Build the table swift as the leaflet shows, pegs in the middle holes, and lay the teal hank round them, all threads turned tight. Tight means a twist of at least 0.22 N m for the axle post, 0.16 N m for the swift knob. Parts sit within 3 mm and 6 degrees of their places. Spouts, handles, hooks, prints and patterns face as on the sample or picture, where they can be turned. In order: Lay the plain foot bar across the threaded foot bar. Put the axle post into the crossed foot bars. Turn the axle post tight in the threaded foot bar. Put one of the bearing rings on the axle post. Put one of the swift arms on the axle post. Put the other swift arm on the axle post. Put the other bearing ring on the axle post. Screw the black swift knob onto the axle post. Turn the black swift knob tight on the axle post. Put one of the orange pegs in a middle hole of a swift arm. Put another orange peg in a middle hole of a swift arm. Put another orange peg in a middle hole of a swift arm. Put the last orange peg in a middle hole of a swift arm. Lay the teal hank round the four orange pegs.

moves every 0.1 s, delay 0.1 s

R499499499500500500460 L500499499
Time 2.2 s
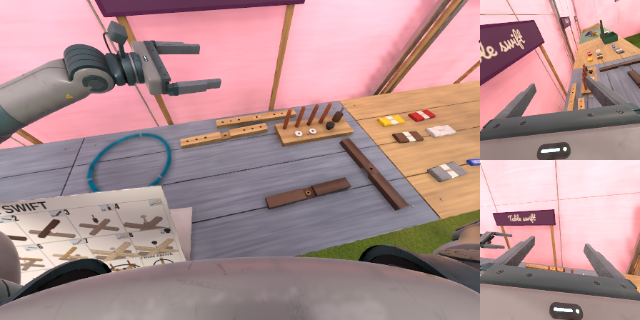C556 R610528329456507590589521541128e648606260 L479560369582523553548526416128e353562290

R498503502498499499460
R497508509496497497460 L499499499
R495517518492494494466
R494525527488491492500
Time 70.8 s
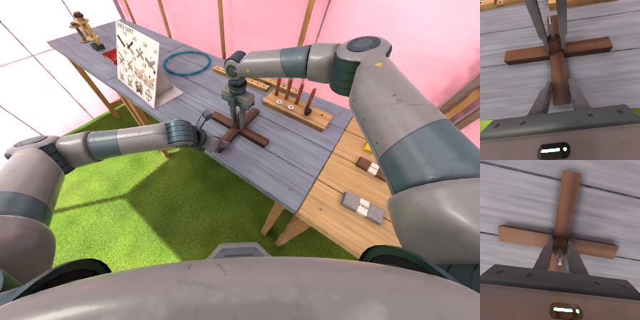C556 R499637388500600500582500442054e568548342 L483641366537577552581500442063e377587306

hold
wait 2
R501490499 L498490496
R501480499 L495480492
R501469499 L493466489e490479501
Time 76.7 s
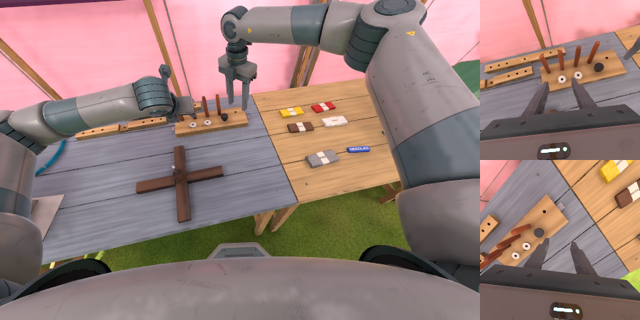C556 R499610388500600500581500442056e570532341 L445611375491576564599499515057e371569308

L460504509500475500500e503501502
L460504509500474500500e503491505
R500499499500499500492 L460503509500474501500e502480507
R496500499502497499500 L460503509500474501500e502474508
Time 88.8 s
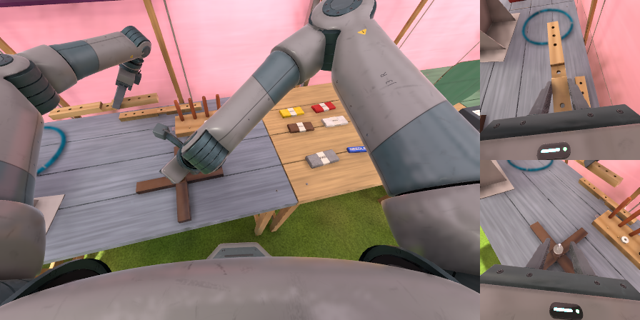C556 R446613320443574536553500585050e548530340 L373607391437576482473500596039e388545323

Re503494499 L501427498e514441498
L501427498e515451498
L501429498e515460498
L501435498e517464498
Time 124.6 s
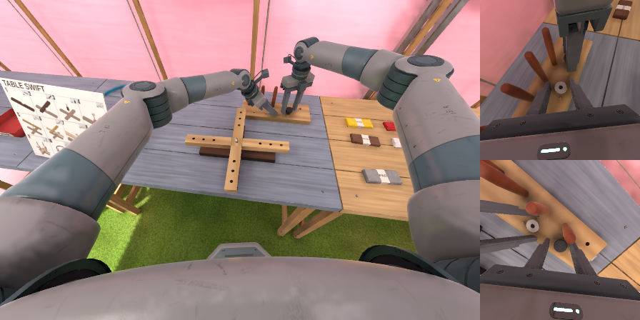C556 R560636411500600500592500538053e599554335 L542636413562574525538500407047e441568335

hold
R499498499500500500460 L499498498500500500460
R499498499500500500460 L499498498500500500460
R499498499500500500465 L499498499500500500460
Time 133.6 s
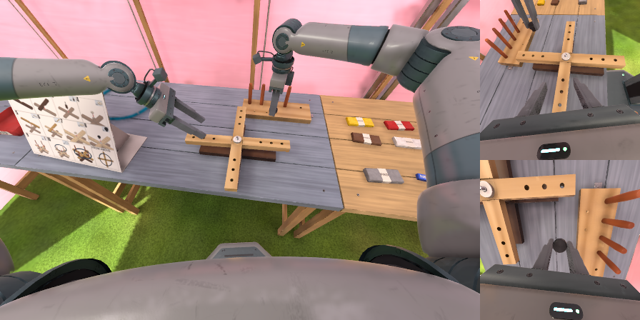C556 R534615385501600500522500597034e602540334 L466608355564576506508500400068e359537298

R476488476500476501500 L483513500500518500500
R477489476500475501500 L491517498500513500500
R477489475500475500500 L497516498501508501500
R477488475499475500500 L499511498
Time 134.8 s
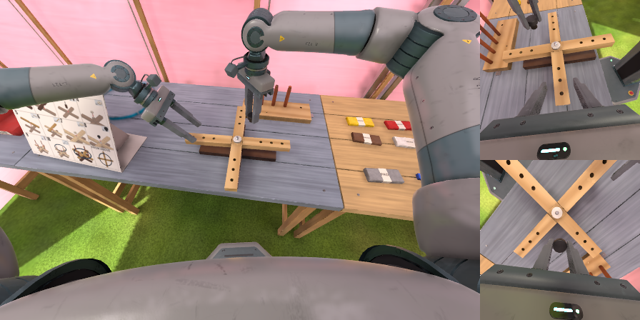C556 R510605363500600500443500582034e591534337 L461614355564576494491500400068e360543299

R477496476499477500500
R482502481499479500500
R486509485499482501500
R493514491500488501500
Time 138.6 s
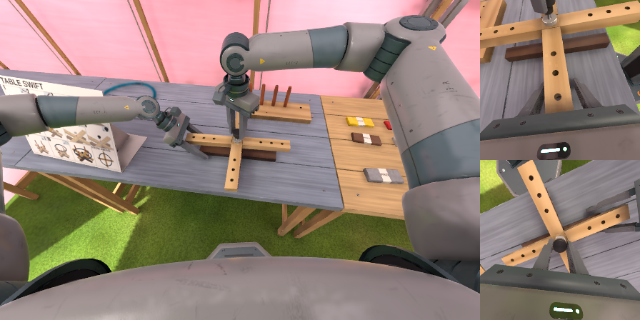C556 R499613351500600500421500561034e583539340 L468640354564576494490500400068e366556306

hold
hold
L501499500500500500460
L501499500500500500460
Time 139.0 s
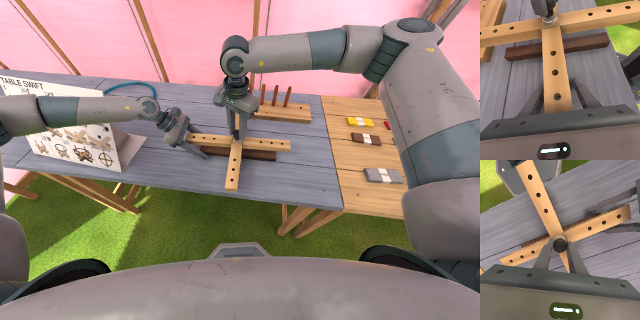C556 R499614351500600500421500561034e583539340 L468640354564576494491500400068e366556306

L501499500500500500460
R501501500501500500500 L501499499500500500460
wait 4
R501501500500501500500
R501501500500504500500
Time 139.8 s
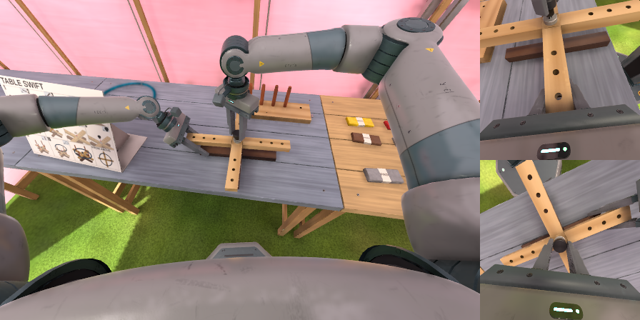C556 R499614351500600500421500561034e583539340 L468640354564576494491500400040e366556306

R501501500501510500500
R501502500501528500500
R502502500501547500500
R502502500500562500500e498497500
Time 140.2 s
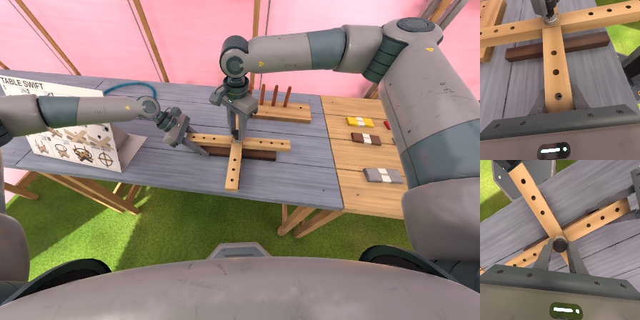C556 R499614351500600500438500578034e583539340 L468640354564576494491500400040e366556306

R502502499500568500500
R502502499500571500500
R502502499501571500500
R502502499500572500500
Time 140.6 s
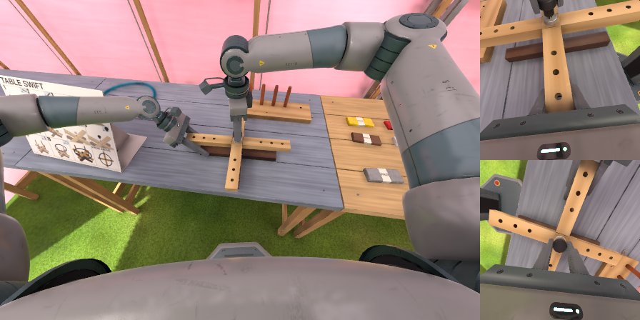C556 R499614351500600500509500600034e583537340 L468640354564576494491500400040e366556306

R502502499500571500500
R502502498500571500500e498496500
R502502498500571500500
R502502498500572499500
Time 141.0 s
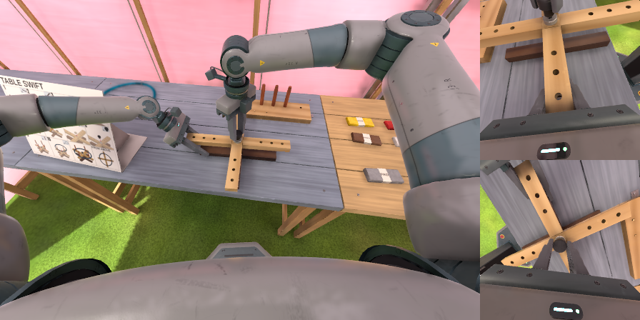C556 R499614351500600500577500564034e583536340 L468640354564576494491500400040e366556306

R502502498500572500500
R501502498500572500500
R501502498500571500500e496495500
R501502498500571500500
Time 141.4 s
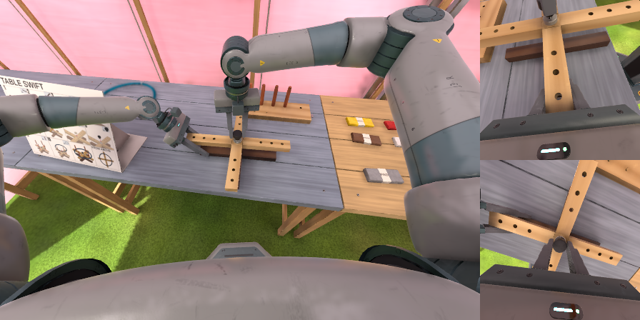C556 R499614351500600500599500490034e582534340 L468640354564576494490500400040e366556306

R501502497500571500500
R501502497500572500500
R500502498499570500500
R500502498499559500500
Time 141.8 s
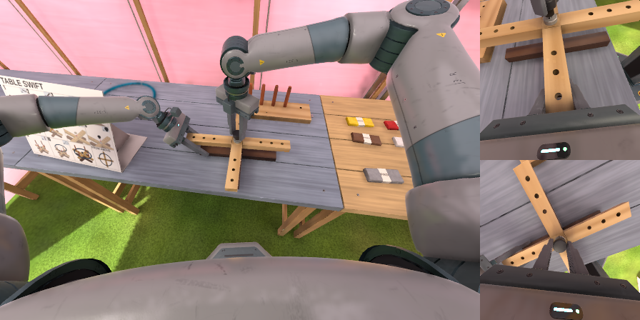C556 R499614351500600501570500429034e582532339 L468640354564576494490500400040e366556306

R500502498500546500500
R500502498500528500500
hold
hold
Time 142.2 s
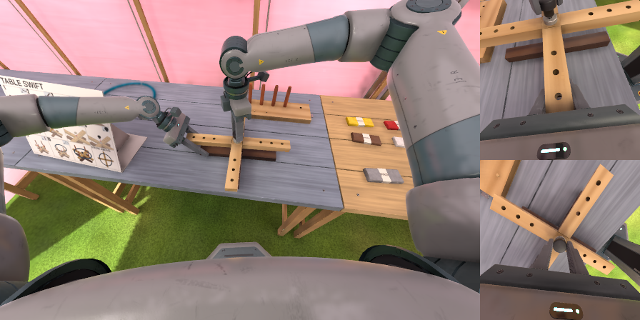C556 R499614351501600500528500404034e581531339 L468640354564576494490500400040e366556306

hold
hold
hold
R500502498500500501511
R500502498500499501500
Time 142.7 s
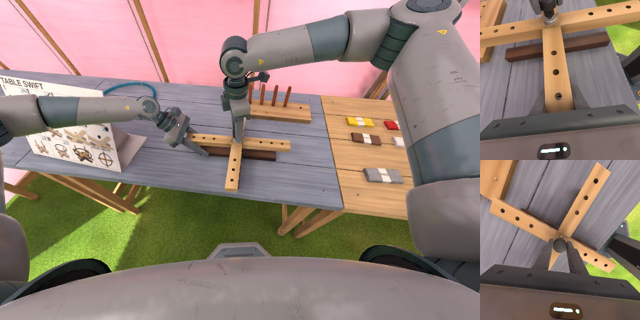C556 R499614351501600500527500404036e581531339 L468640354564576494490500400040e366556306

R501500499500496500500e499499500
R501498499500490500500
R501498499500473500500
R501499499500454500500
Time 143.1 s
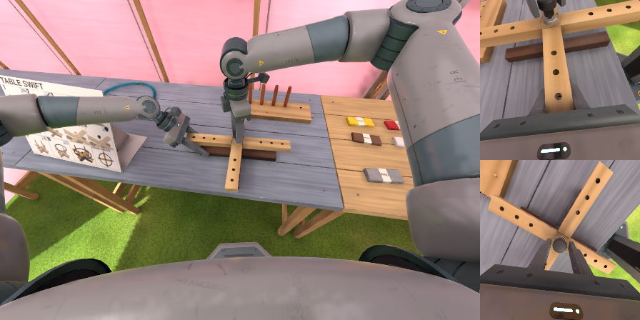C556 R499615351500600500533500406045e581531339 L468640354564576494490500400040e366556306

R501499499500440500500
R501499499500433500500
R501499499500431500500
R501500499500431500500e500507501
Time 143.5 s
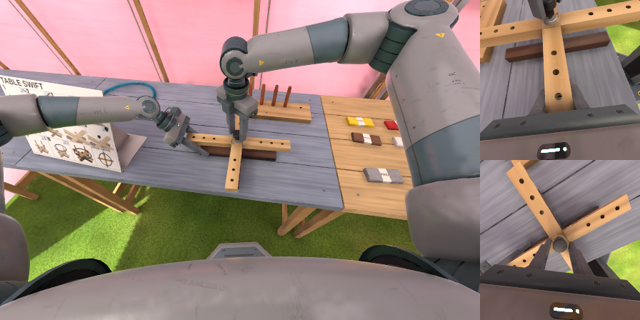C556 R499615351500600500577500437045e582533339 L468640354564576494490500400040e366556306

R501500499500431500500
R501499499500430500500
R501499499500430500500
R502499499500430500500
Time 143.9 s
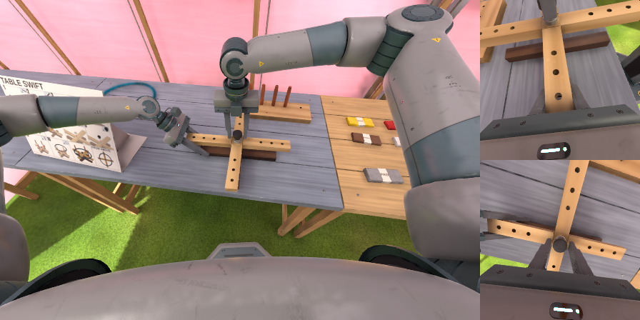C556 R499615351500600500598500518045e582535340 L468640354564576494490500400040e366556306

R502500499500430500500e502504500
R501499499500430500500
R501499499500431500500
R500499499500431500500
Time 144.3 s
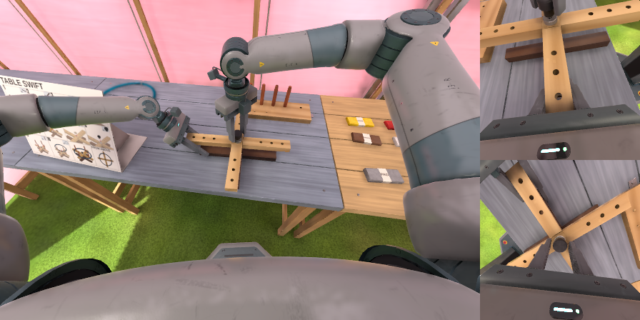C556 R499615351500600500557500582045e582536340 L468640354564576494490500400040e366556306

R501500499500431500500
R501500500500430500500
R501499500500430500500
R501499499500430500500e498505501
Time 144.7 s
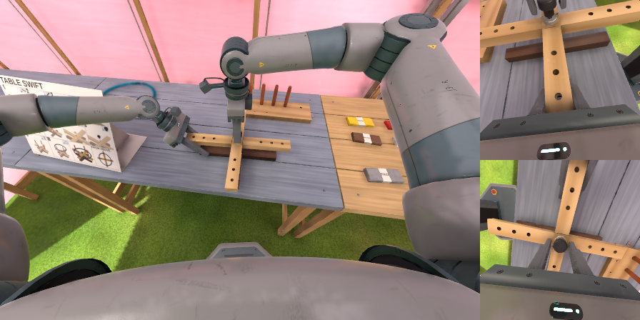C556 R499615351500600500483500599045e583539340 L468640354564576494490500400040e366556306

R501499499500430500500
R501499499500430500500
R501499499500430500500
R501499499500431500500
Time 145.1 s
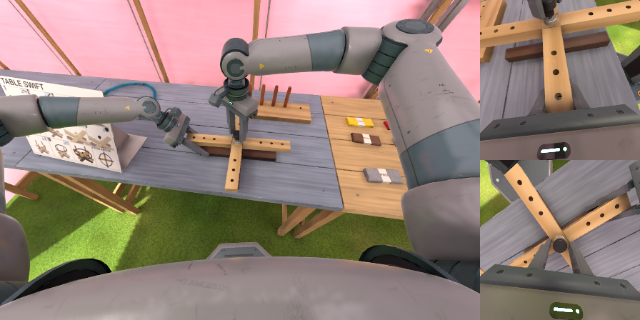C556 R499615351500600500419500558045e583541340 L468641354564576494490500400040e366556306

R501499499500431500500
R501499499500430500500e499501500
R501499499500430500500
R501499499500430499500
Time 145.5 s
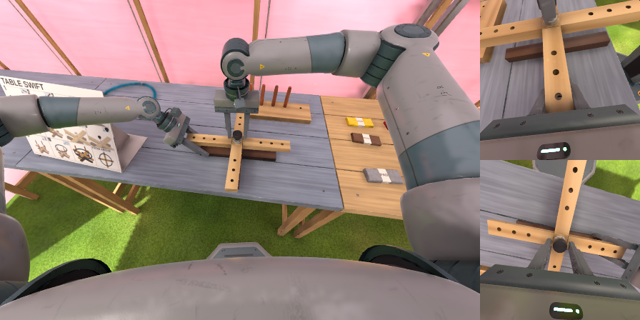C556 R499615351500600500401500484045e583541340 L468640354564576494490500400040e366556306

R500499499500430500500
R500499499500432500500
R501500499500442500500
R501500499500456500460
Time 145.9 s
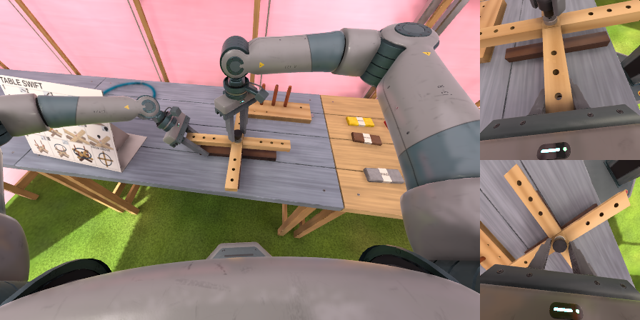C556 R499614351500600500440500420045e583542340 L468640354564576494490500400040e366556306

R501500499500473500460
R501499499500488500462
R501499499501499500500
R501499499501509500500
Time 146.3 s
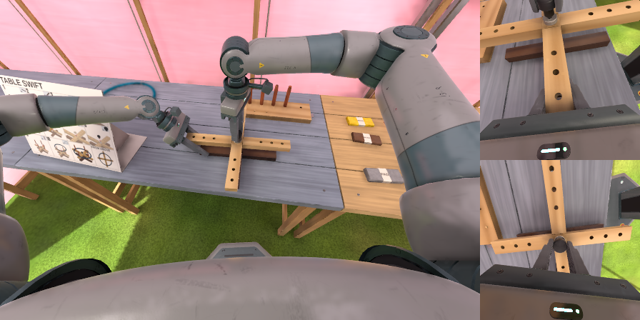C556 R499614351500600500466500406034e583542340 L468640354564576494490500400040e366556306

R501499499500527500500e499496500
R501499499500547500500
R501499499500561500500
R501499499500567500500
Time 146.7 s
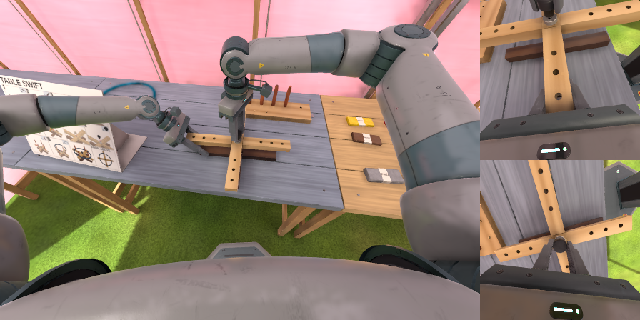C556 R499615351500600500438500421034e583541340 L468640354564576494490500400040e366556306

R501499499500569500500
R501499499500570500500
R501499499501570500500
R501499499500570500500e498495500
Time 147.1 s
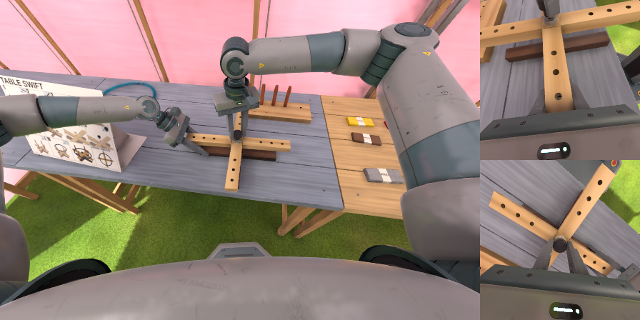C556 R499615351500600500401500486034e583541340 L468640354564576494490500400040e366556306

R501499499500570500500
R501499499500570500500
R501499499500570500500
R501499499500570500500
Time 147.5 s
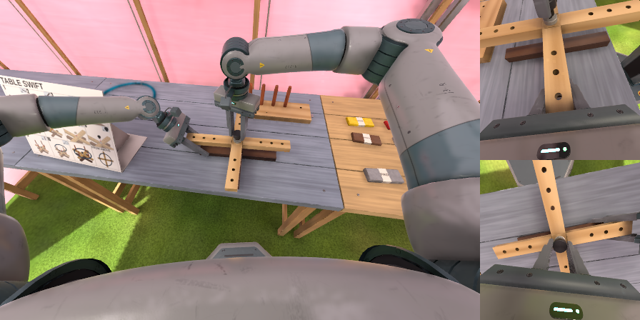C556 R499615351500600500420500560034e583539340 L468640354564576494490500400040e366556306

R501499499500570500500
R501499499500570500500
R501499499500570500500e498496500
R501499499500570500500
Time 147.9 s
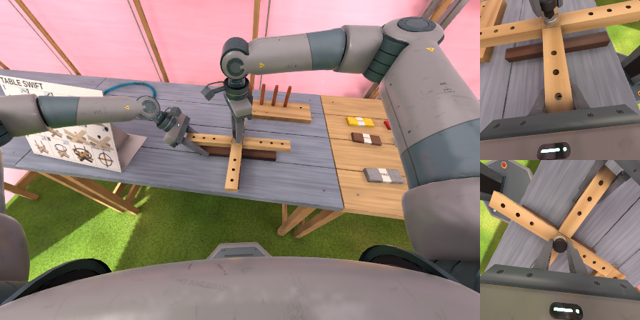C556 R499615351500600500485500599034e583539340 L468640354564576494490500400040e366556306

R501499499500570500500
R501499499500570500500
R501499499500570500500
R501499499500570500500e498495500
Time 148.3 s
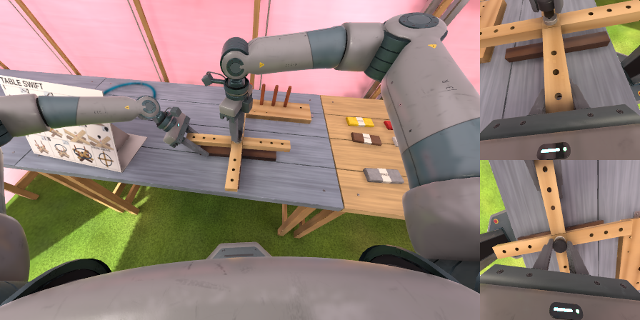C556 R499615351500600500551500586034e583537340 L468640354564576494490500400040e366556306

R501499499500570500500
R501499499500570500500
R501499499500570500500
R501499499500570500500
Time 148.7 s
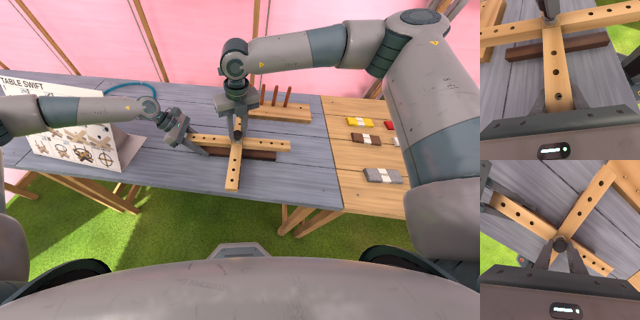C556 R499615351500600500599500516034e582536340 L468641354564576494490500400040e366556306

R501499498500570500500e499493499
R501499498500570500500
R501499498500570500500
R501499498500568500500
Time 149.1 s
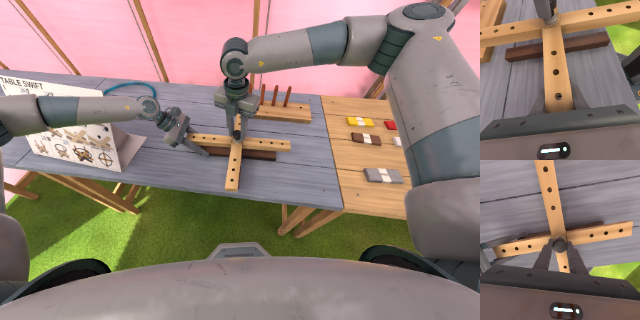C556 R499615351500600500581500442034e582533339 L468640354564576494490500400040e366556306

R501499498500558500500
R501499499500545500500
R501499499500528500500
hold
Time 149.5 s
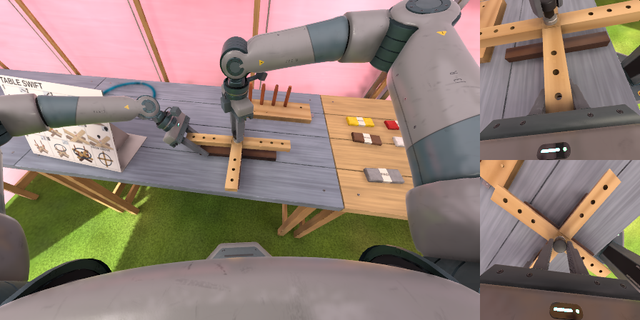C556 R499615351500600500536500407034e582532339 L468640354564576494490500400040e366556306

hold
hold
hold
hold
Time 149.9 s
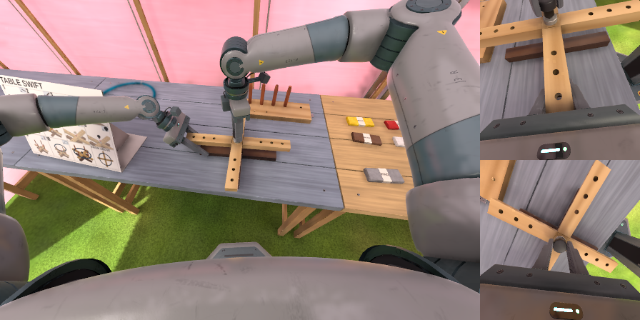C556 R499615351500600500525500403034e582531339 L468640354564576494490500400040e366556306

R501499498500499500511
hold
R501499498500496500500
R501499499500490500500
R501499499500472500500
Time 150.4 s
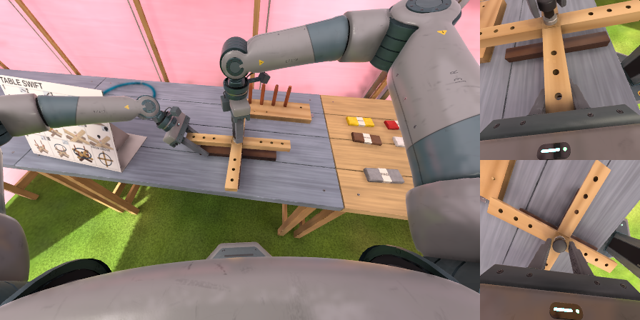C556 R499615351500600500527500404045e582531339 L468640354564576494490500400040e366556306

R501499500500453500500
R501500499500439500500e501505501
R501500499500433500500
R501500499500431500500
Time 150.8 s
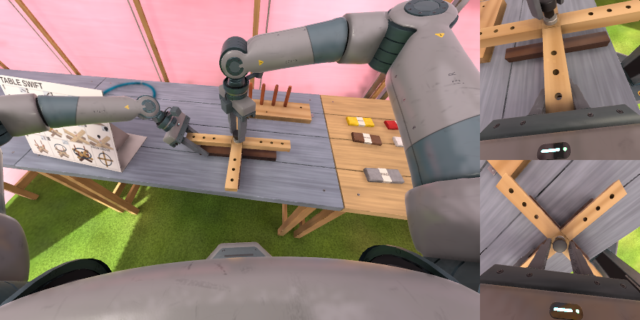C556 R499615351501600500570499429045e582533339 L468640354564576494490500400040e366556306

R501499499500431500500
R501499499500430501500
R501499499500430501500
R501499499500430501500
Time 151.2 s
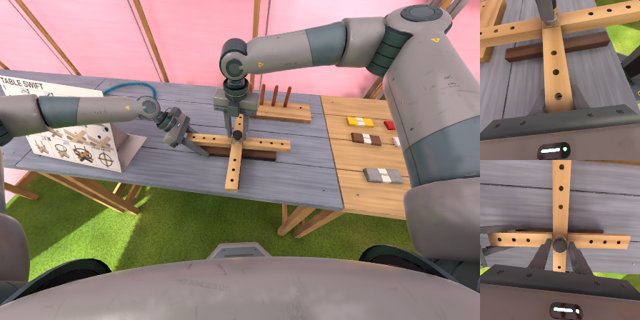C556 R499615351500600500600500498045e582536340 L468640354564576494490500400040e366556306

R501499499500430500500e501504500
R501499500500430500500
R501499500500430500500
R501499499500430500500
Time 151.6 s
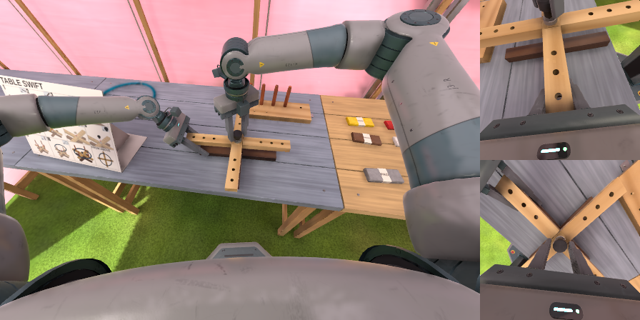C556 R499615351500600500572500569045e582536340 L468640354564576494490500400040e366556306

R501499499500430500500
R501499499500430500500e499505501
R501499499500430500500
R501499499500430500500
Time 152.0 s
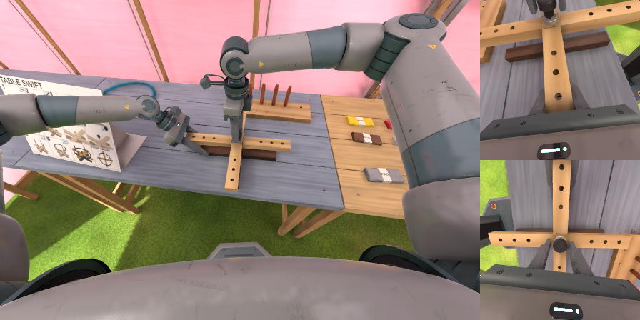C556 R499615351500600500503500600045e582538340 L468640354564576494490500400040e366556306

R501500499500430500500
R501500499500430500500
R501500499500431500500e501502500
R501499499500431500500
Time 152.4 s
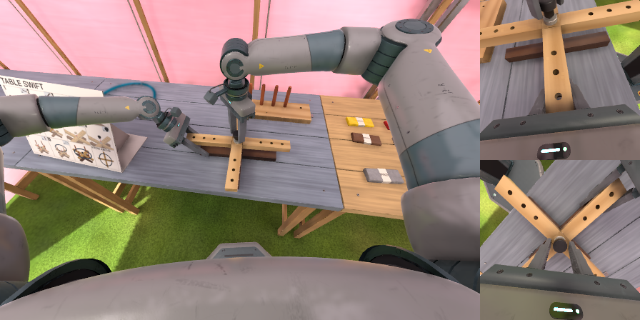C556 R499615351500600500431500573045e583540340 L468640354564576494490500400040e366556306

R501499499500430500500
R501499499500430500500
R501499499500430500500
R501499499500430500500
